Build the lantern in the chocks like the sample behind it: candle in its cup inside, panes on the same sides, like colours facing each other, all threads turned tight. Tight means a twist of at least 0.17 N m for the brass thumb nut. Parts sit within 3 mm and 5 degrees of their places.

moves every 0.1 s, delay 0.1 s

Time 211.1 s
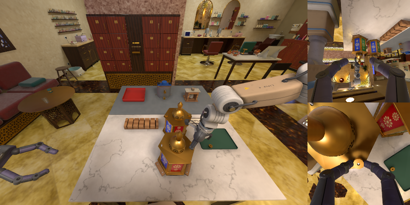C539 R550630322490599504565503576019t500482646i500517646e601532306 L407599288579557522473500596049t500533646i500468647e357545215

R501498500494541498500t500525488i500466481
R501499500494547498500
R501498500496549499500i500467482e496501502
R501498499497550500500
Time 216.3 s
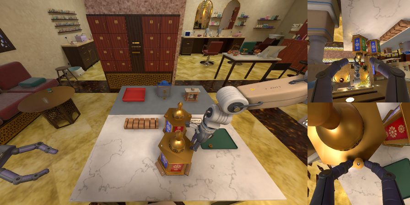C539 R550630322484599505542503591023t500480646i500519647e605533304 L407598288579557522473500596049t500533646i500468647e357545215

R501499499500503500500t500519492i500472487
R501499499499509499500t500525488i500465480
R501498499498517497500i500466481
R500498500496528496500t500525488i500466481
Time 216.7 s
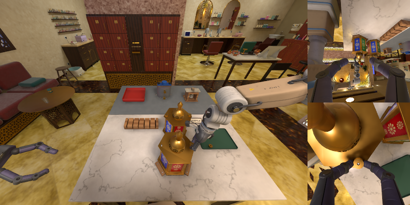C539 R550630322486599505551503586018t500481645i500516645e605533304 L407598288579557522473500596049t500533646i500468647e357545215

R500498500494538496500i500467482
R500498499493544497500
R500498500494547498500
R501499499495548499500
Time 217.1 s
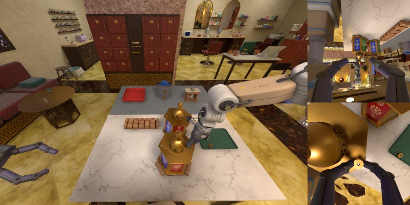C539 R550630322494600502590505543017t500482645i500516645e600533307 L407598288579557522473500596049t500533646i500468647e357545215

R501499499496549500500e496503502
R501499499497548500500
R501499499497548500500
R501499496498542500500
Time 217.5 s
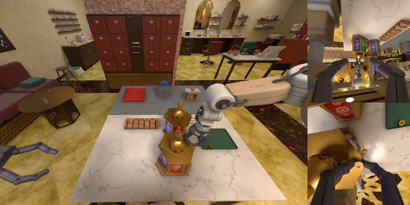C539 R550630322495600500596505473015t500484645i500516646e598535308 L407599287579557522473500596049t500533646i500468647e357545214

R500499495498534500500
R497498493498519501500t500517492i500471484
Rt500515493i500474486
Rt500514494i500477488
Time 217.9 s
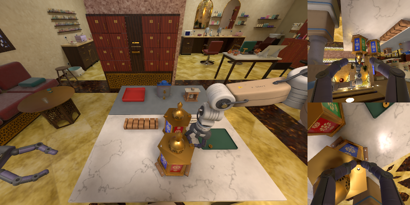C539 R550630323495600501577504436007t500487643i500511644e599536307 L407599287579557522473500596049t500533646i500468647e356545213

Rt500513494i500479489
R495498493499500500500t500511495i500481491
R499499496499505500500i500482491
R502499498499512501500t500510496i500483492
R502499497498519501500t500512496i500482492
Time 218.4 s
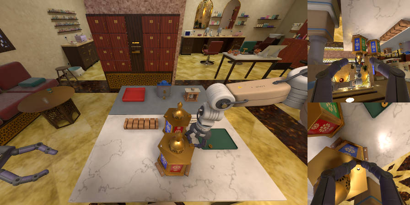C539 R551630323496600501575504434007t500487644i500511644e599537307 L407599287579557522473500596049t500533646i500468647e357545213

R501499496498525501500i500486494e499500500
R500498495498528501500t500506498i500493497
R499498495499528500500t500503500i500496500
R499498494499528500500t500501501i500499501
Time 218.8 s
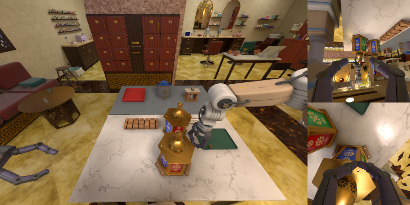C539 R552631323495600500547502412000t500491643i500504642e601537307 L407599287579557522473500596049t500533646i500468647e357545214

R498498494498528501500t500500501i500501502
R498499494498529501500
R497499495498528500500t500498500i500507502
R497499496498528500500t500497500i500507501
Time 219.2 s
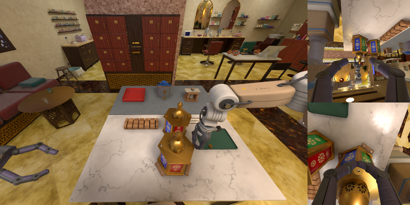C539 R553631321495600500505500400000t500490645i500505644e602539306 L407599287579557522473500596049t500533646i500468647e357545215

R498499496499528500500i500507501
R498499496499529501500
R498499496499528501500t500497501i500507502e499501500
R499499497499524500500t500498501i500505502e499500501
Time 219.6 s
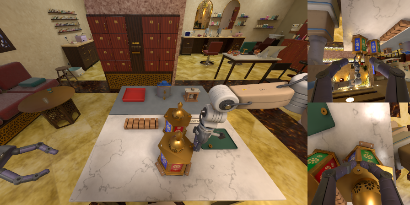C539 R552631320495600500462498407008t500487645i500511645e603541307 L407599288579557522473500596049t500533646i500468647e357545215

R500498497499519500500i500503501
R501499498499510500500
hold
R501499499
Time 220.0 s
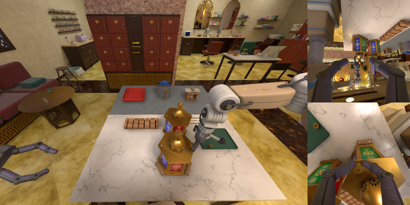C539 R552630319495600500438497421014t500485646i500515647e603540307 L407598288579557522473500596049t500533646i500468647e357545215

R501499499500500500500
hold
Rt500494500i500506500
R501499499500499500500t500491500i500509500
R501499499500498500500
R501499499501496500500
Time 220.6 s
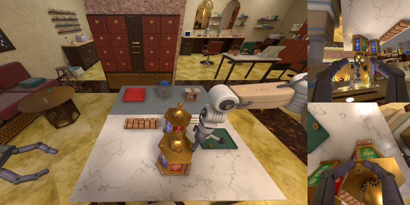C539 R552630319495600499438497421023t500480646i500520647e602540307 L407598288579557522473500596049t500533646i500468647e357545215

R502499500501492501500
R501499501501485501500
R500498502501477500500
R498498503502470500500
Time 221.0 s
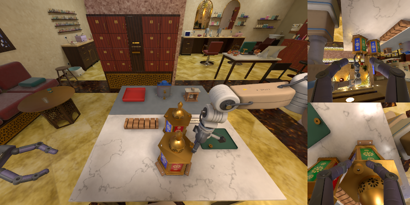C539 R552630320495600500450497414032t500476646i500524647e603540307 L407598288579557522473500596049t500533646i500468647e357545215

R496499503502465500500e492494504
R496499502502465500500
R496498501502469501500
R497499499502476501500
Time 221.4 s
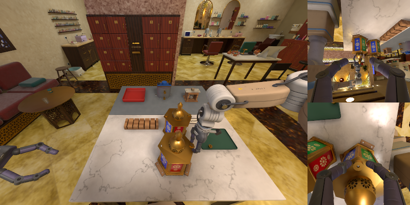C539 R550631322495600500496500400032t500476646i500524647e600539308 L407599288579557522473500596049t500533646i500468647e357546215

R499499499501484500500
R500499499501491500500
hold
hold
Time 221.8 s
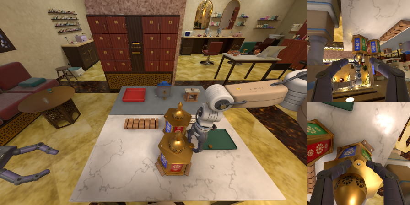C539 R549631322495600500523501403032t500476646i500524647e599539308 L407599288579557522473500596049t500533646i500468647e357545215

hold
R502498499t500505500i500495500
R503498499499501500500
Rt500505500i500495500
R501499499500501500500t500505500i500495500
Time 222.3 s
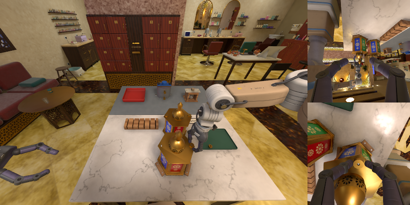C539 R549631322495600500523501403024t500480646i500521647e600539308 L407599288579557522473500596049t500533646i500468647e357545215

Rt500501500i500498500
Rt500508497i500489496
Rt500518492i500474488
R501499499500501500500t500526487i500464480
Ri500466481
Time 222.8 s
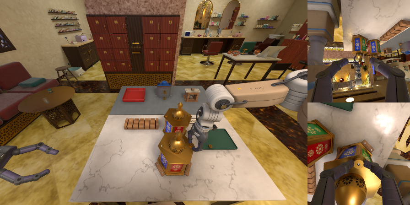C539 R549631322495600500522501402017t500482646i500516646e599539308 L407599287579557522473500596049t500533646i500468647e357545215

Ri500466481
R501499499500501500500
R501499499500503500500
R502498498500507500500
R502498498499512500500
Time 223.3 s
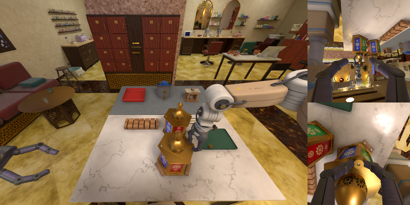C539 R549631322495600500520501402017t500483645i500516646e599539308 L407599287579557522473500596049t500533646i500468647e357545215

R501499499499516500500
R501499499499519500500
R501498498499519501500
R499498499500517501500
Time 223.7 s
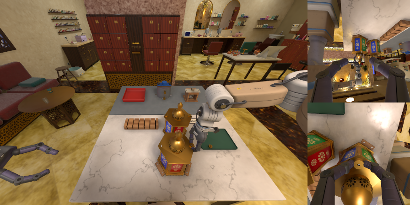C539 R550631322496600499498499400017t500483645i500516646e600540308 L407599287579557522473500596049t500533646i500468647e357545215

R498498499500513500500
R497498499500510500500
R497498500500506501500t500523489i500468482
hold
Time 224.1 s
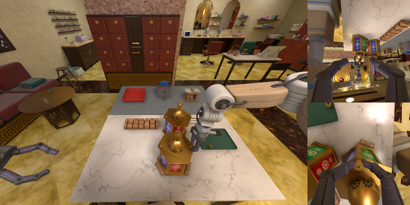C539 R550631321496600500478499402015t500484645i500515646e600540308 L407599288579557522473500596049t500533646i500468647e357546215

hold
R499498499t500512495i500483493
R501496499500500500500t500499500i500499500
R501494499t500498500i500502500
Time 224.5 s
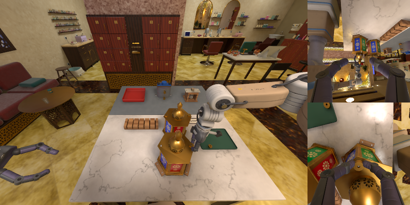C539 R550631321495600500476498403015t500484645i500516646e600540308 L407599288579557522473500596049t500533646i500468647e357546215

R501491499t500496500i500504500e500492499
R502486500500501500500t500490500i500511500e501484498
R505483501500503500500t500490500i500512500e501482497
R514483505499509499500i500508500e506486495
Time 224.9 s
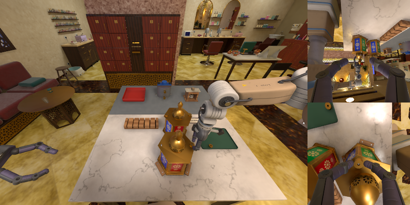C539 R551626321495600500476498403026t500478645i500521646e601535307 L407598287579557522473500596049t500533646i500468647e357545215

R525488510499516499500t500497500e512493492
R536501515498524498500t500499501
R542515518498529498500
R543529519498530498500
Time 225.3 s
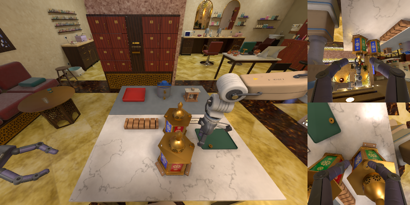C539 R560623326497600499454497411041t500471646i500529646e606533304 L407599288579557522473500596049t500533646i500468647e357545215

R540538517498528498500
R540542517498527498500
R539542517499526498500
R540543517498527498500
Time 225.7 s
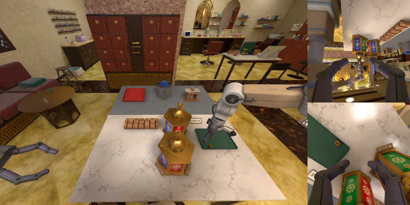C539 R578638335498600495420496440041t500471646i500529646e610543302 L407599288579557522473500596049t500533646i500468647e357545215

R538541516498526499500
R532538514499522500500
R525533511500517500500
R515526506500511499500
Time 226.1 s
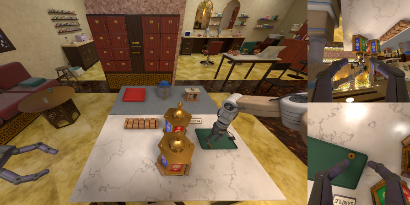C539 R594657342497600492404495474041t500471646i500529646e606555304 L407599287579557522473500596049t500533646i500468647e357545215

R506518502501505499500
R502512500
R501509499
R500504499
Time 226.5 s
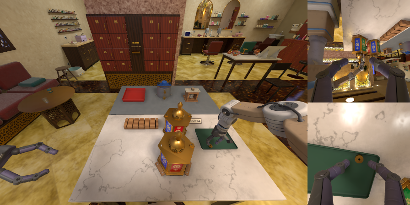C539 R599666344497600492401496484041t500471646i500529646e601562305 L407599287579557522473500596049t500533646i500468647e357545215

hold
hold
hold
hold
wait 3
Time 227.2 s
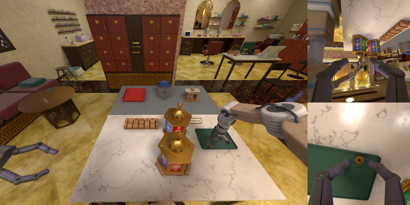C539 R598667344497600493401496484041t500471646i500529646e601563305 L407599287579557522473500596049t500533646i500468647e357545215

hold
R498505498500501500500t500503499i500496499
R497511498t500513496i500483495
R498512498t500505499i500494499
R500511498500500500500t500513497i500482495
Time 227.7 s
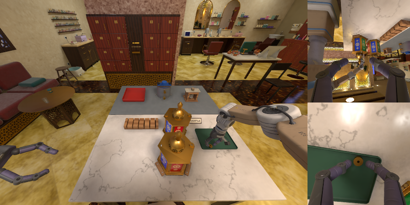C539 R598671344497600492401496485025t500478644i500520644e599566305 L407599287579557522473500596049t500533646i500468647e357545215

R500506499t500495502i500507503
Rt500494502
Rt500492502i500510503
Rt500497501i500505501
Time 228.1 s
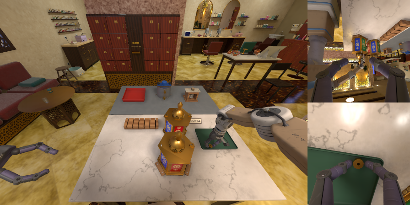C539 R598673344497600492401496485031t500475646i500523646e596569305 L407599287579557522473500596049t500533646i500468647e357545215

Rt500505500i500496500
R501499498500503500500t500505500i500495500
R501499498500505500500t500505500i500495500
Rt500505500i500495500
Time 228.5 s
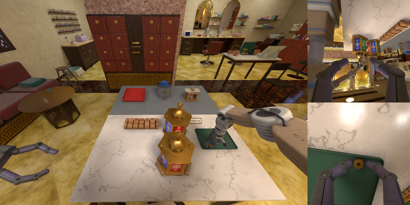C539 R598673344497600492401496488027t500478646i500522647e596569305 L407599287579557522473500596049t500533646i500468647e357545215

R501498498500501500500t500505500i500495500
Rt500505500i500495500
Rt500502499i500497499
R500495498t500506497i500491496
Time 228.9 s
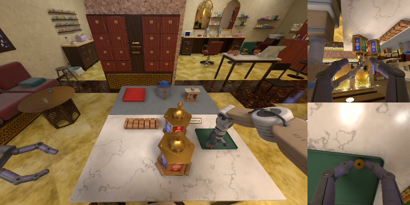C539 R598673344497600492401496490020t500482647i500519647e597569305 L407599287579557522473500596049t500533646i500468647e357545215

R500490499t500510496i500485494
R500482499t500511496i500484494
R498473499500499500500
R489462502500492500500
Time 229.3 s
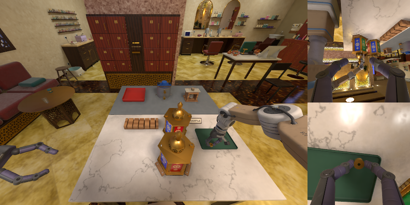C539 R597668344497600492401496489018t500483646i500517646e599565305 L407599287579557522473500596049t500533646i500468647e357545215

R477456505500485500500
R464455507499477500500
R455457508499470500500e476472515
R450456507499466500500e470470515
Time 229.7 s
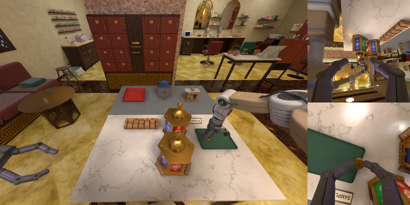C539 R585650347499600492407496462018t500483646i500517646e601553307 L407599287579557522473500596049t500533646i500468647e357545215

R452457503499467500500e469470513
R453457500499467501500
R452456497500466501500
R453456493500465500500
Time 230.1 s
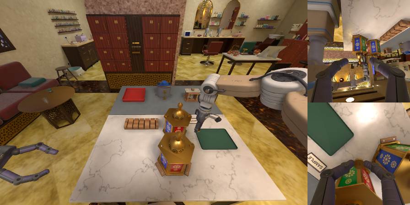C539 R564631348503600492438496422018t500483646i500517646e590540312 L407599287579557522473500596049t500533646i500468647e357545215

R453455491500465500500e465463500
R454456487499465500500e464462496
R456456483499465500500
R457458480499465500500e467466489
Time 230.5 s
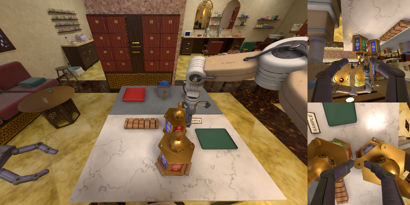C539 R543611344507600495488496401018t500483646i500517646e576524312 L407599287579557522473500596049t500533646i500468647e357545215

R456461476500464501500e466464485
R454473469500462501500e468474486
R454488465499460500500
R458508464499462500500
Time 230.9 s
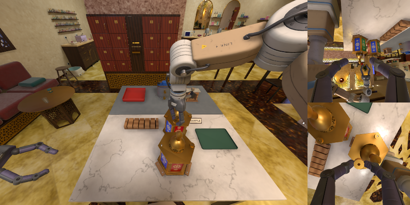C539 R522597332509600500544496410018t500483646i500517646e563509306 L407599287579557522473500596049t500533646i500468647e357545215

R467528469499470501500
R479541478500480501500
R489547486500489501500
R495540492500495501500
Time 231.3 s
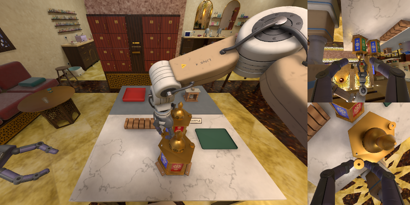C539 R510611321509600503576495435018t500483646i500517646e552513306 L408599288579557522473500596049t500533646i500468647e358545215

R499527496500498501500
R501518498
R501510499
R501504499
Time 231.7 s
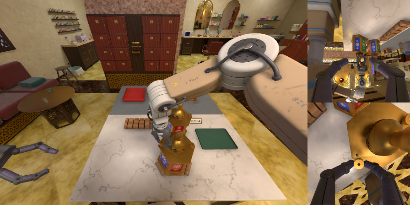C539 R509623320508600503578495438018t500483646i500517646e548522308 L408598288579557522473500596049t500533646i500468647e358545215

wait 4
R502499499
hold
R502499499
hold
hold
R502501500
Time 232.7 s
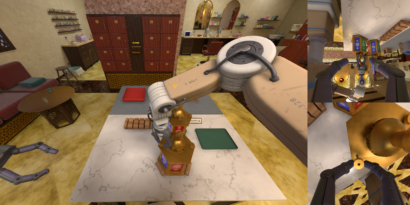C539 R509624320508600503578496437018t500483646i500517646e548523309 L408599288579557522473500596049t500533646i500468647e358545215

R502504501
R501505501
R501505500
R501505499
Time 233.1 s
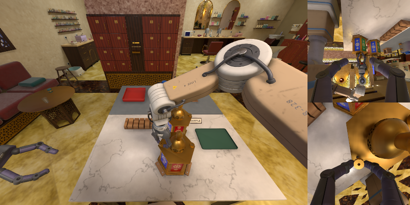C539 R509626320508600503578496437018t500483646i500517646e548525309 L408599288579557522473500596049t500533646i500468647e358545215

R501505499
R501504499
R502504499
hold
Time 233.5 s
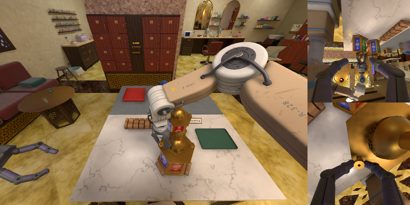C539 R509628321508600503578496437018t500483645i500518646e548526310 L408599288579557522473500596049t500533646i500468647e358545215

hold
hold
hold
R503498500
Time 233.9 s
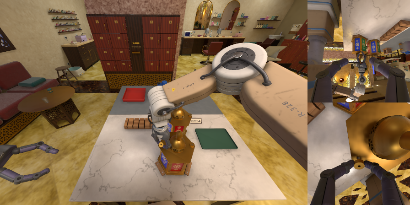C539 R509628321508600503578496437018t500483645i500518646e548526310 L408599288579557522473500596049t500533646i500468647e358545216

R503495500
R502490499
R501486498
R501490498
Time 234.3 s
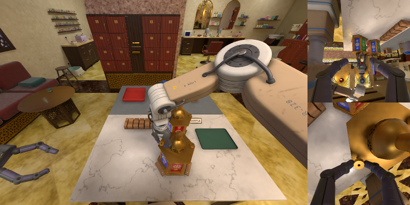C539 R509625320508600503578496437018t500483646i500517646e548525309 L408598288579557522473500596049t500533646i500468647e358545215

hold
hold
hold
R502499500498502502500
R503500501496505504500
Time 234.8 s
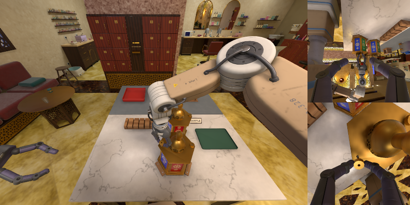C539 R509624320508600503578496437018t500483646i500517646e548523309 L408599288579557522473500596049t500533646i500468647e358545215

R504501502493507506500
R504502503492508508500
R503501503494508507500
R503501502495506506500
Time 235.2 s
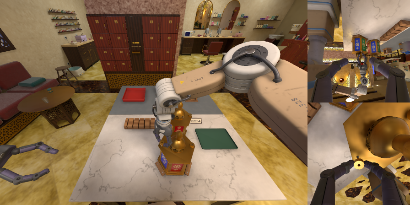C539 R509625322499600493572496430018t500483646i500517646e556526312 L408598288579557522473500596049t500533646i500468647e358545215

R502500501496504504500
R502500499498503503500
hold
hold
